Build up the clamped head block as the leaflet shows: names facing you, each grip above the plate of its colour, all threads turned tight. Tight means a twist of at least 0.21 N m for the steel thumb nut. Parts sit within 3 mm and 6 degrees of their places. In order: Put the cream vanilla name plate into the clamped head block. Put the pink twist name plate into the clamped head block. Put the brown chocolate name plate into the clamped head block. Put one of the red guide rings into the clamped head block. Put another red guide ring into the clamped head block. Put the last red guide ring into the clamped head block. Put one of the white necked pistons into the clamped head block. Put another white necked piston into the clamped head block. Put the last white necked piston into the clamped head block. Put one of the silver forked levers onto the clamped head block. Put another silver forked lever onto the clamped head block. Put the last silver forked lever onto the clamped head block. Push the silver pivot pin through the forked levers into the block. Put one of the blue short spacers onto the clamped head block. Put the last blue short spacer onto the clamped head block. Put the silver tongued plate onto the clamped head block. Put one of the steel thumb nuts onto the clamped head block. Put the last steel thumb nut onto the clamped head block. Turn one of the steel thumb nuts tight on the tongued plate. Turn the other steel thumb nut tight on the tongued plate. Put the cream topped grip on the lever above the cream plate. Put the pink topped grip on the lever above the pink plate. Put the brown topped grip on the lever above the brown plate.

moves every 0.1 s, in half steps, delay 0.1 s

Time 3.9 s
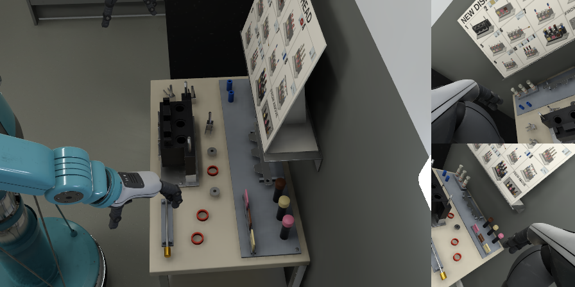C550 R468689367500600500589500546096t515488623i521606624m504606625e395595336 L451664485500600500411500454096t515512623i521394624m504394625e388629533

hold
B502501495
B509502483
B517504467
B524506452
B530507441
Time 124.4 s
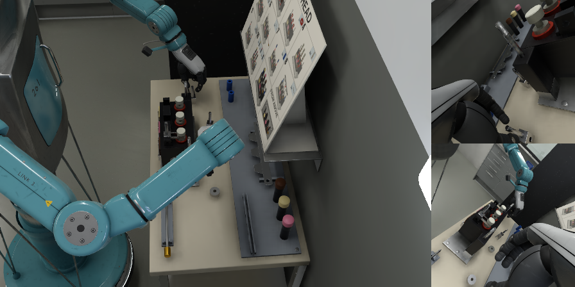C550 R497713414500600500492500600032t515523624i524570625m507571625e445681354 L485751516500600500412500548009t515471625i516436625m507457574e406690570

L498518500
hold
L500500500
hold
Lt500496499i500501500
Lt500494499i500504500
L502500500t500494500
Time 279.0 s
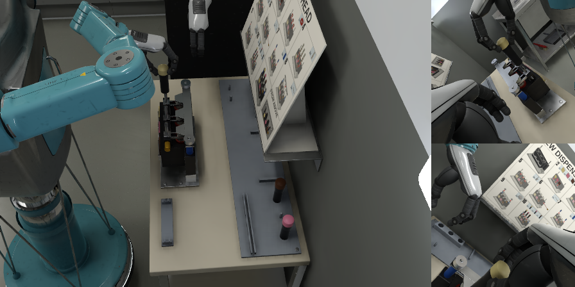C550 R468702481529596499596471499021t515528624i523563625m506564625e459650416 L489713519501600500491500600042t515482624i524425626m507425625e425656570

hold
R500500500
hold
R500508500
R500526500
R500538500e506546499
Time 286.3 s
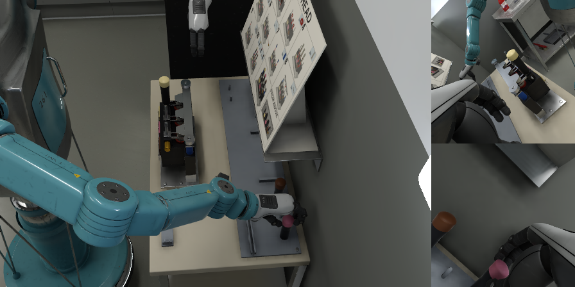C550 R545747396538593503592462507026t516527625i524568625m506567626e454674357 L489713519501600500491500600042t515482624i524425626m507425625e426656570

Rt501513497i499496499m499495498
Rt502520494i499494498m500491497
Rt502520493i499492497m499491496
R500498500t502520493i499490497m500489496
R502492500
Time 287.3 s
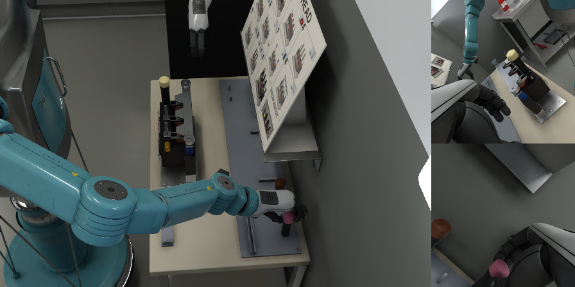C550 R545743396538593503592462507021t516529624i524566625m507566625e454671356 L489713519501600500491500600042t515482624i524425626m507425625e426656570

R500492500
hold
R500500500
hold
R489494506
R471488518
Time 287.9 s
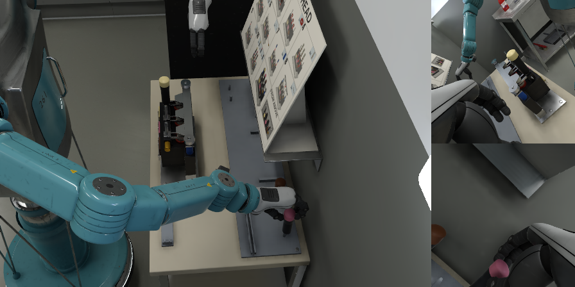C550 R545740396538593503592462507021t516529624i524566625m507565625e454669356 L489713519500600500491500600042t515482624i524425626m507425625e426656570

R449478528
R427470541500502502500
R416466547e487472480
R413466549500502502500e492472487
R417466554499502504500e497476493
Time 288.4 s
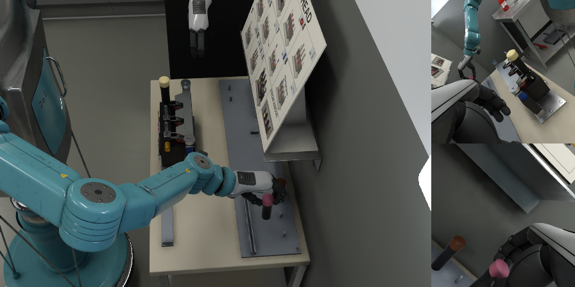C550 R530734405537593502593463506021t516529624i524566625m507565625e451664350 L489713519500600500491500600042t515482624i524425626m507425625e425656570

R420464558e503480505
R431456566499502504500e514478525
R444452574e524476542
R459450583500502502500e530472553
R472448589500502502500e533470570
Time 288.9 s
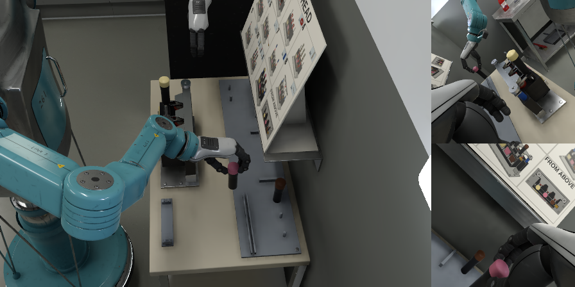C550 R511723421536593502593464504021t516529624i524566625m507565625e453658354 L489713519501600500491500600042t515482624i524425626m507425625e426656570

R474446589499502504500e531468576
R470446586499502504500e525470573
R459448581500502502500e519472570
R446452574500502502500e515476571
R431456566502502502500e510474566
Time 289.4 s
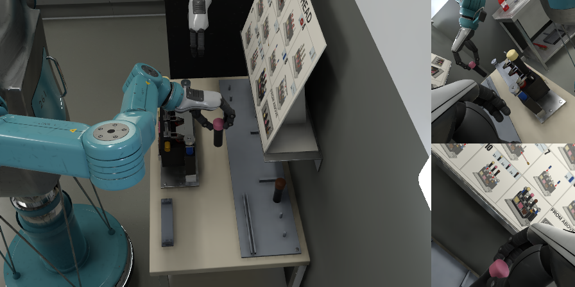C550 R502709444533594501594467503021t516529624i524566625m507565625e460650372 L489713519500600500491500600042t515482624i524425626m507425625e426656570

R420462558500502502500e508478566
R415464551500502502500e504478567 Le500498500
R413468549500502502500e501482569
R418470548500502502500e496478574
R422484542500502502500e490474573
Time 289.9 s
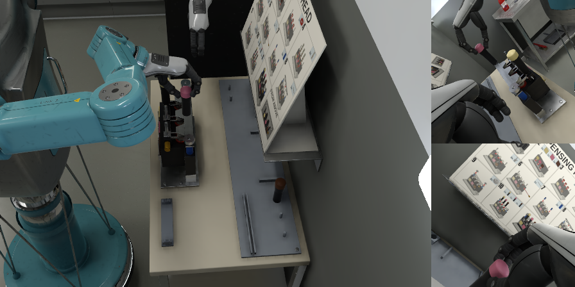C550 R481699459532595501595468501021t516529624i524566625m507565625e461644390 L489713519501600500491500600042t515482624i524425626m507425625e425656570

R444496532500502502500e487466559
R473514516e490480535
R493518503e496492514
R502510498
hold
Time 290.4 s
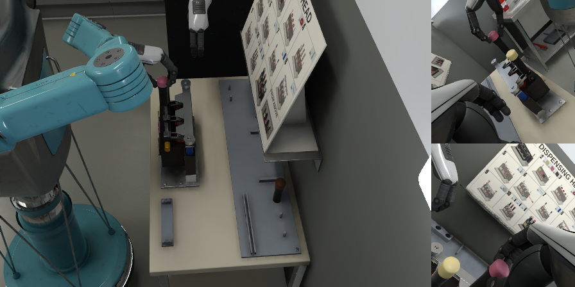C550 R468699466531595500595469499021t516529624i524566625m507565625e459639403 L489713519500600500491500600042t515482624i524425626m507425625e426656570

R500502500
hold
R500502500500500498500
R500506500501500496500
R500510502501500496500
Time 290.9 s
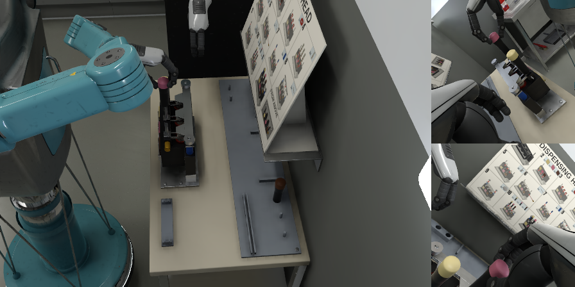C550 R469700465531595500595469499021t516529624i524566625m507565625e459639403 L489713519500600500491500600042t515482624i524425626m507425625e426656570

R500510500
R500508500
R500508500
hold
R500502500
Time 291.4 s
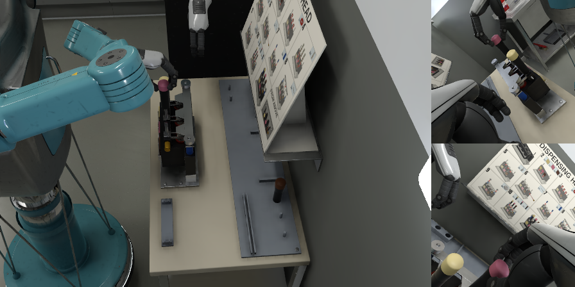C550 R469702466533594500594467499021t516529624i524566625m507565625e459641404 L489713519501600500491500600042t515482624i524425626m507425625e426656570

hold
hold
R500518500
R500536500
R500542500
R500540500
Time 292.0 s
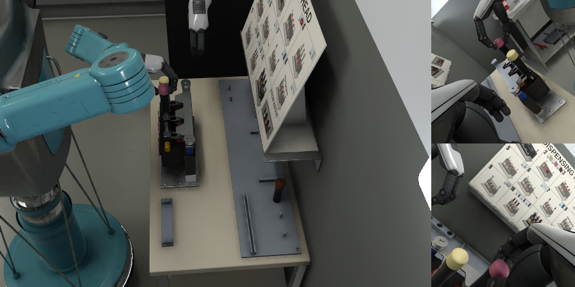C550 R469706466533594500594467499021t516529624i524566625m507565625e460643405 L489713519501600500491500600042t515482624i524425626m507425625e426656570

R500528500
R500516500e499504508
R502506500
hold
R500502498
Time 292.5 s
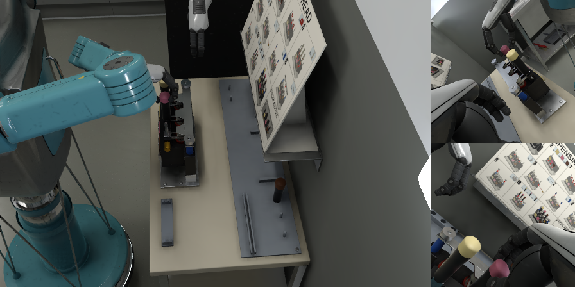C550 R469712466533594500594467499021t516529624i524566625m507565625e460647407 L489713519500600500491500600042t515482624i524425626m507425625e426656570

hold
Rt501515496i499493498m499492497
Rt500505499i500498499m500497499
Rt500499500i500501500m500501500
Rt500499500i500501500
Rt500498500i500502500m500502500
Rt500498500i500502500m500502500
Rt500494500i500506500m500506500
Rt500490500i499509500m500509500
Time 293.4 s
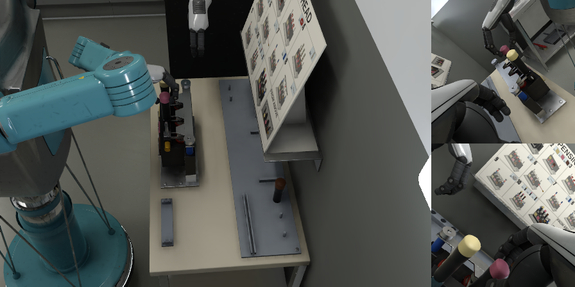C550 R469713465533594500594467499026t516527624i525568625m507568625e461647407 L489713519501600500491500600042t515482624i524425626m507425625e426656570

Rt500492500i499507500m500507500
hold
hold
hold
R500496500
R500476500
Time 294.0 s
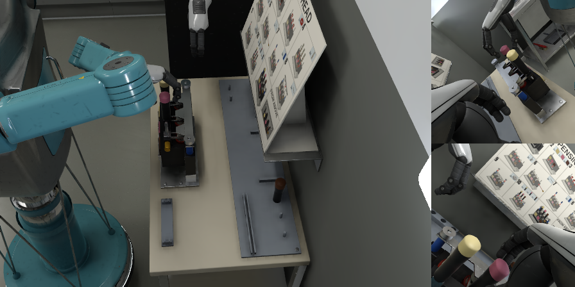C550 R469713465533594500594467499044t516518624i524576625m507576625e461647407 L489713519501600500491500600042t515482624i524425626m507425625e426656570

R501454494
R498452463
R495464426500498498500e497468431
R501482403e497472406
R514500399498498498500e489472403
